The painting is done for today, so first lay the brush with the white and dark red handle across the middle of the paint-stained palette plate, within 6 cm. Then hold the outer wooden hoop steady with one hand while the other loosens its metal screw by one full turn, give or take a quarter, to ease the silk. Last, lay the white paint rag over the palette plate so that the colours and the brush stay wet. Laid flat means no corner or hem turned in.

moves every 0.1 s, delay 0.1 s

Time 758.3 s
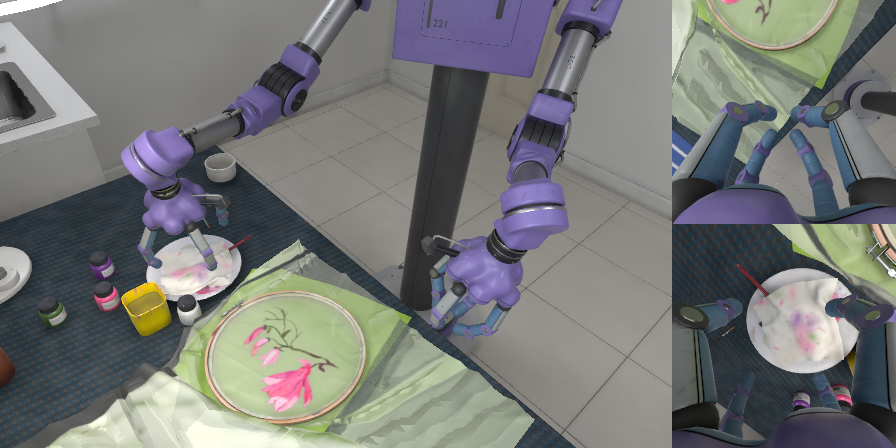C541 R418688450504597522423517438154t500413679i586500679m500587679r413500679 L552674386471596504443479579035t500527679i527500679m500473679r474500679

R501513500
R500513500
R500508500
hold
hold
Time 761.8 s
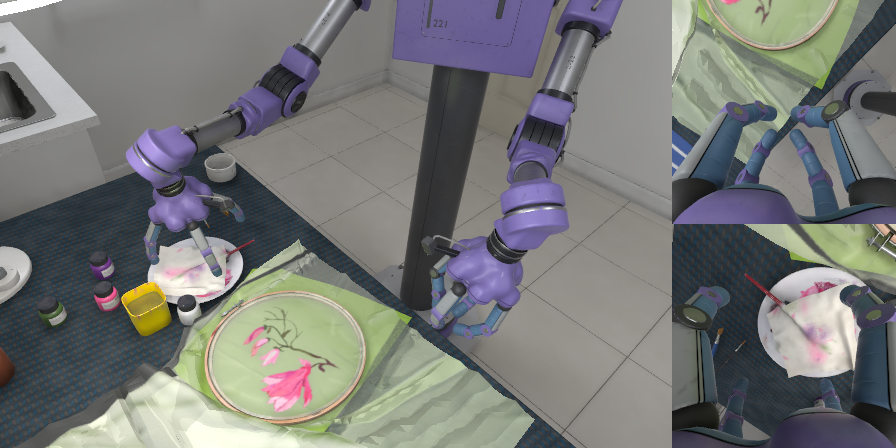C541 R420688454508597522415518451194t500394679i607500679m500607679r394500679 L552674386471596504443479579035t500527679i527500679m500473679r474500679

R486477498493497502500
R481482497490496503500
R479487498489496503500
R481489497489496503500
R486492498492497502500
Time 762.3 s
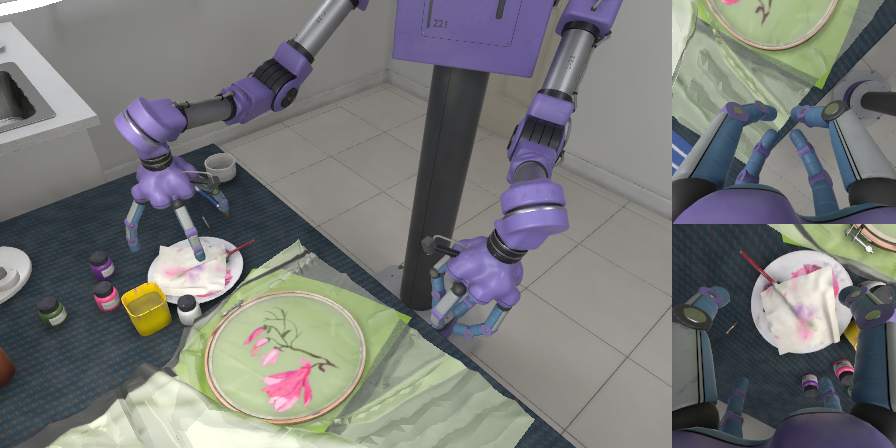C541 R412678452502600507417506444192t500394679i606500679m500606679r394500679 L552674386471596504443479579035t500527679i527500679m500473679r474500679

R490495499494498502500
R495497499
hold
hold
hold
R502505498500498502500t500505500i494500500m500495500r506500500
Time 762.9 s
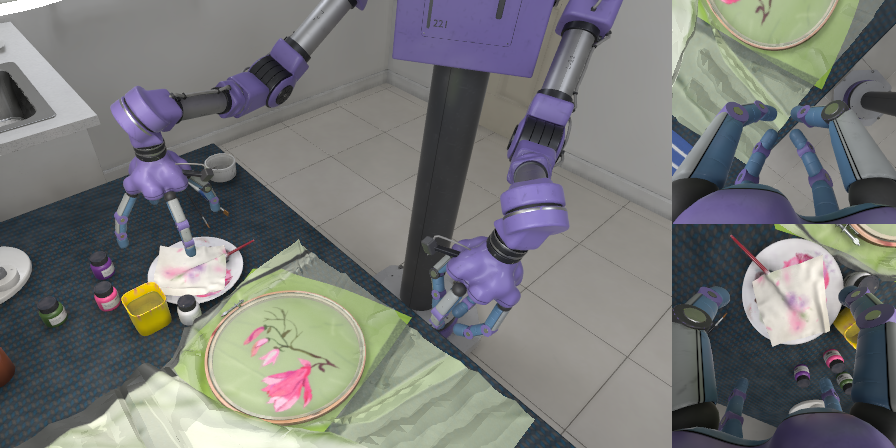C541 R408676451499600500419499442192t500394679i606500679m500606679r394500679 L552674386471596504443479579035t500527679i527500679m500473679r474500679

R503510495500496505500t500511500i488500500m500489500r512500500
R505515493501495508500m500489500r511500500
R505518492501495510500t500508500i489500500m500489500r511500500
R505520491501494510500t500505500i496500500m500496500r504500500
R505519492501494510500t500505500i496500500m500496500r504500500
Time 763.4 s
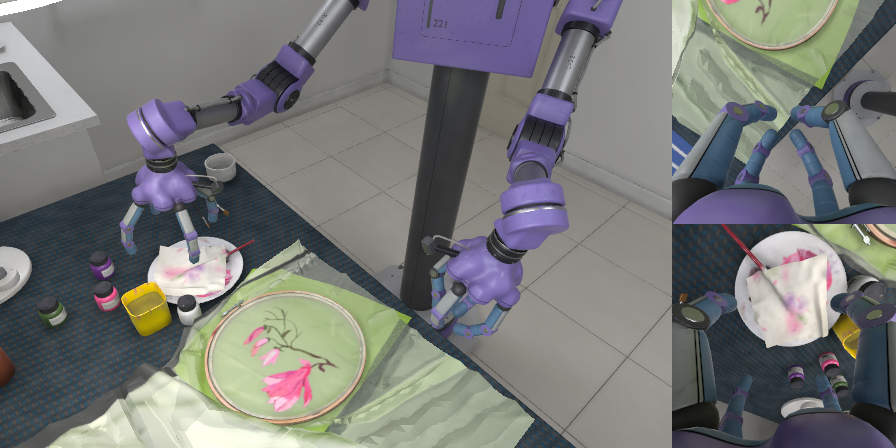C541 R409681449489599501423492436168t500406679i594500679m500593679r407500679 L552674386471596504443479579035t500527679i527500679m500473679r474500679

R504517494500496508500t500499500i499500500m500499500r501500500
R503515496500497505500t500498500i492500500m500492500r508500500
R501513498500498503500t500501500i497500500m500497500r503500500
R500512499t500502500m500499500r501500500
R500512500t500509500i492500500m500492500r508500500
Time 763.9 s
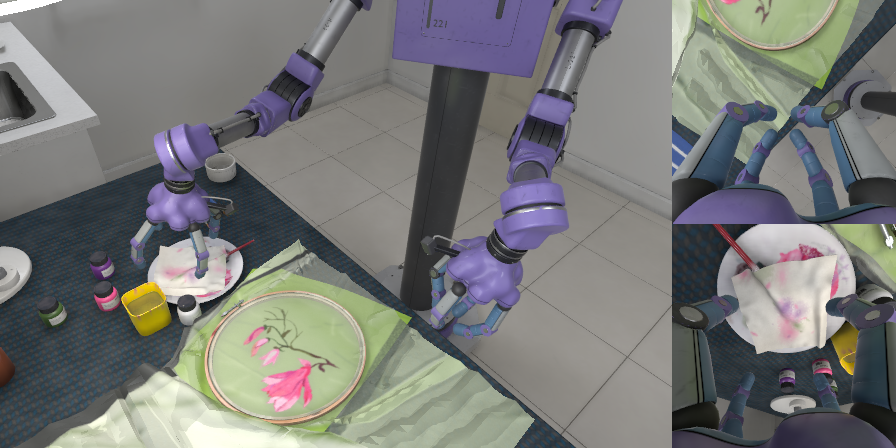C541 R411690446477597501430484431159t500408679i586500679m500586679r414500679 L552674386471596504443479579035t500527679i527500679m500473679r474500679

R500511500t500503500i501500500m500501500r499500500
Rt500504500i495500500m500495500r505500500
R500502500t500498500i505500500m500505500r495500500
hold
hold
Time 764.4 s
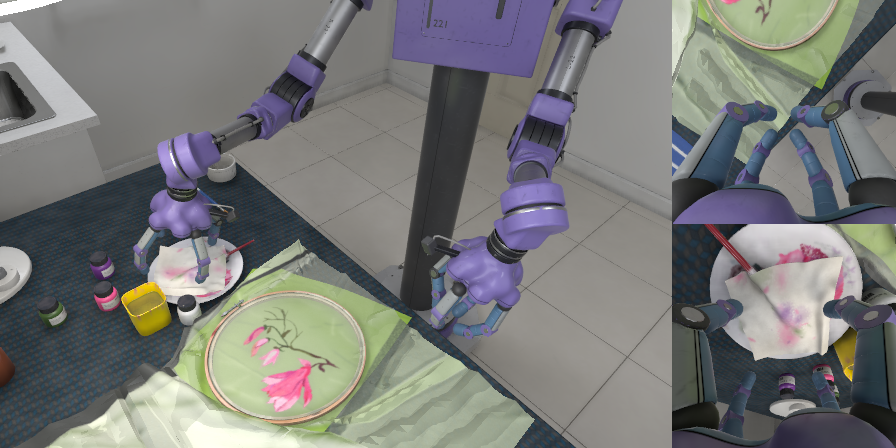C541 R411694446477597501430484431151t500414679i584500679m500584679r416500679 L552674386471596504443479579035t500527679i527500679m500473679r474500679

R502504499500500502500t500501500i500501500m500500499r499500500
R503508499500500504500
R503511500500500504500i499500500m500499500
R501510500t500499499i501500499m500502500r499500499
R500509500m500502500
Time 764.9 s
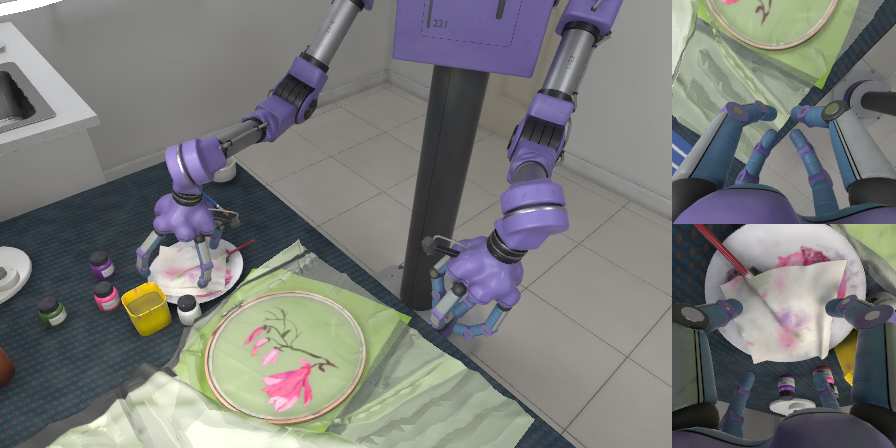C541 R411697446473596501430481431153t500414679i587500679m500586679r413500679 L552674386471596504443479579035t500527679i527500679m500473679r474500679

R500507500t500497500i503500500m500503500r498500500
R500504500r498500500
R500503500t500496500i504500500m500503500r497500500
R500501500
R500500501t500496500i504500500m500504500r496500500
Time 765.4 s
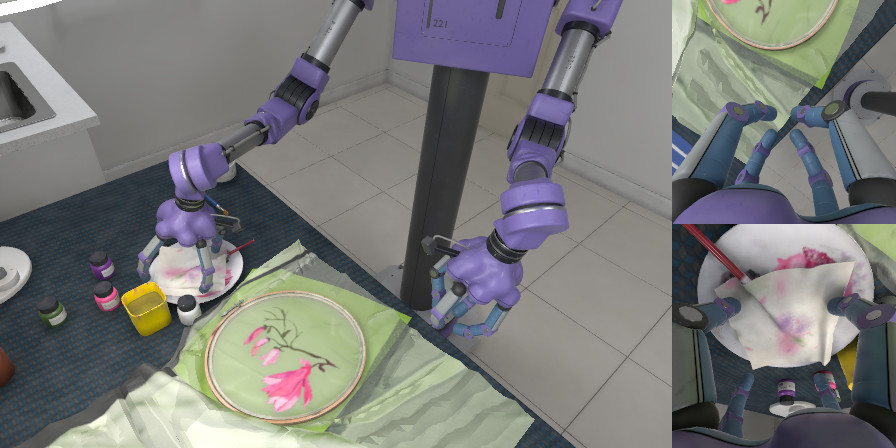C541 R411700446473596501431481431160t500410679i590500679m500590679r411500679 L552674386471596504443479579035t500527679i527500679m500473679r474500679

R500500502501501500500i504500500
R500500502t500495500i505500500m500504500r496500500
R501500502t500494500i504500500m500503500r497500500
Rt500493499i506500500m500504500r496500500
R500500502t500493499i506500500
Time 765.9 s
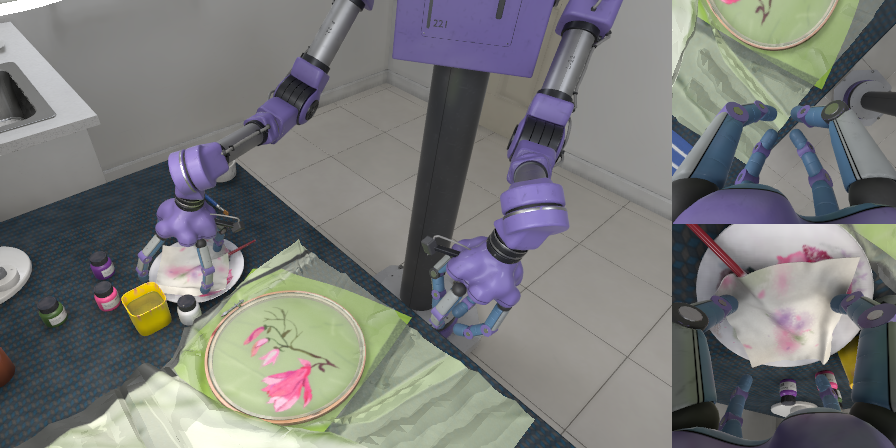C541 R411700446473596501430481431169t500406679i594500679m500594679r406500679 L552674386471596504443479579035t500527679i527500679m500473679r474500679

R500500502501501500500t500491499i508500500m500504500r495500500
R500500502t500492499i508500499m500503500
Rt500491499i509500499m500505500r496500500
R501501501t500493498i508501498m500503500
R501500502501501501500t500491498i509501498m500504500r497500500
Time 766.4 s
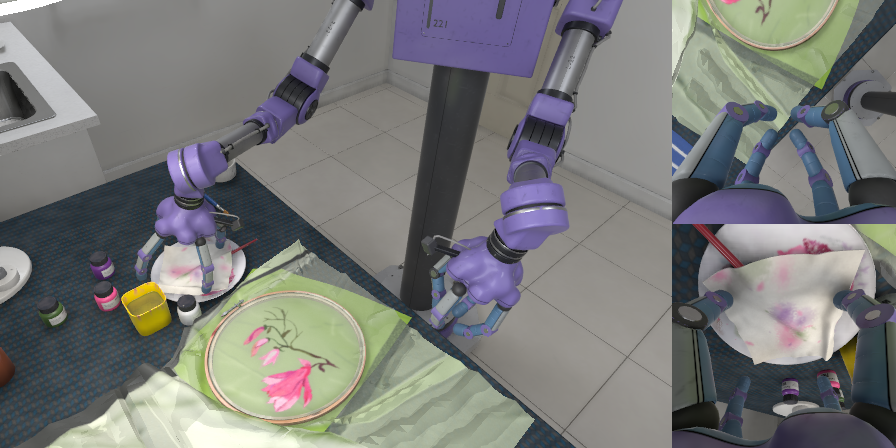C541 R411699447473596503429482432181t500399679i600499680m500600679r400500679 L552674386471596504443479579035t500527679i527500679m500473679r474500679

R501497501t500492498i509502498m500502500
R501492500t500492499i509502498m500503500r497500500
R501485500t500496499
R500478500t500503501i499500500
R499475500t500506502i495499501
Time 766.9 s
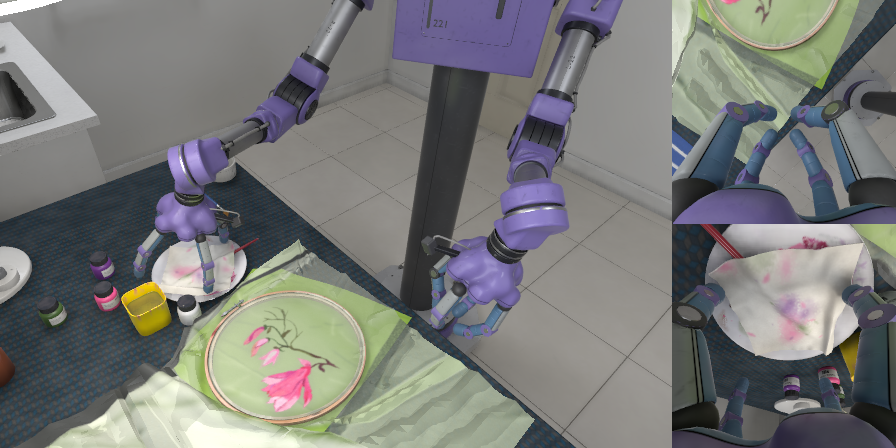C541 R412696448473596504429483432196t500389677i610501678m500605679r396500679 L552674386471596504443479579035t500527679i527500679m500473679r474500679

R499474500500500499500
R498472502499501497500t500503501
R497469504499504495500
R495470509499507491500
R493473512498509488500
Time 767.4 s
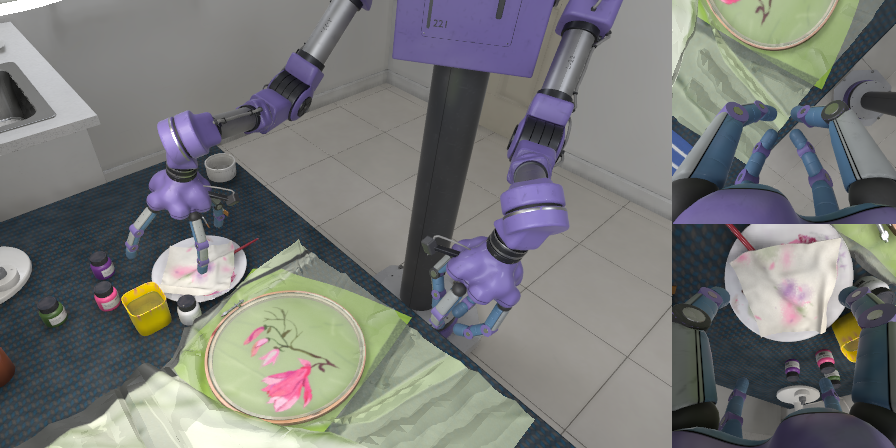C541 R411681449476597503427484434190t500395679i606500679m500605679r395500679 L552674386471596504443479579035t500527679i527500679m500473679r474500679

R492477513497510487500
R493480512498509487500
R494485510498507490500
R496490507499505493500
R498495504
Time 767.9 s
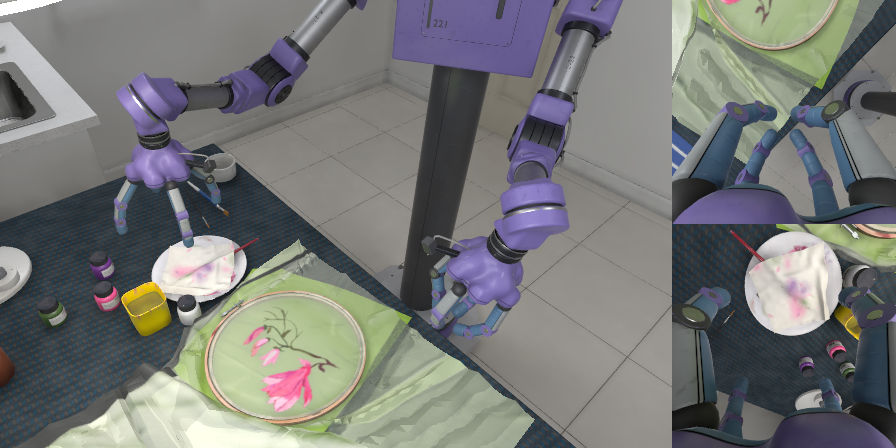C541 R409669454496600500415497447190t500395679i605500679m500605679r395500679 L552674386471596504443479579035t500527679i527500679m500473679r474500679

hold
R500500500
hold
R500501499t500505500i493500500m500494500r506500500
R497503497500499503500t500511500i487500500m500488500r512500500
R495506495500498506500i488500500m500488500r512500500
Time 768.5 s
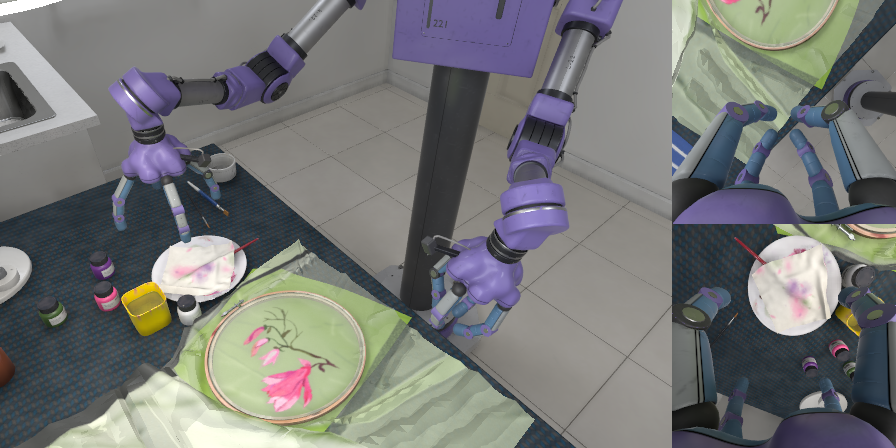C541 R408668455499600500414500448188t500396679i604500679m500604679r397500679 L552674386471596504443479579035t500527679i527500679m500473679r474500679

R492511491501497510500t500508500i489500500m500489500r511500500
R489514488501497513500t500505500i495500500m500496500r505500500
R487516486501496516500t500505500i496500500m500496500r504500500
R486516486501495517500t500496500i496500500m500496500r504500500
R487515487501495516500t500501501i488500501m500488501r512500501
